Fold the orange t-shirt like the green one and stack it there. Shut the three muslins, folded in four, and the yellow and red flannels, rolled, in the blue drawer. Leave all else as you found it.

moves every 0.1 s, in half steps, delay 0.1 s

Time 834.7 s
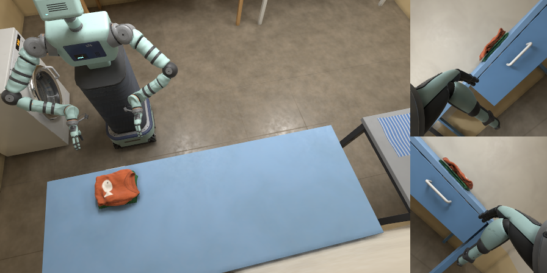C565 R313843397511586450519448416080t513489603i518589604m503589606e238782439 L402844418512585449481553583081t513510603i518412605m503411606e451784489

R498496508 L498494508502500500500
hold
hold
hold
hold
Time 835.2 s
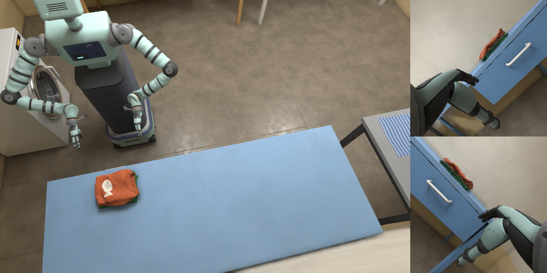C565 R313843398511586450519449416080t513489603i518588604m503589606e238782440 L401843418511586450481552584081t513510603i518412605m503411606e451783489

hold
hold
hold
hold
hold
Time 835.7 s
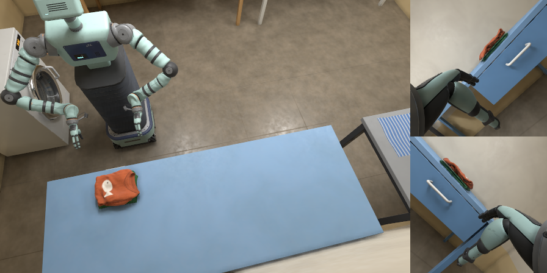C565 R313843398511586450519449416080t513489603i518588604m503589606e238782440 L401843418511586450481552584081t513510603i518412605m503411606e451783489

done
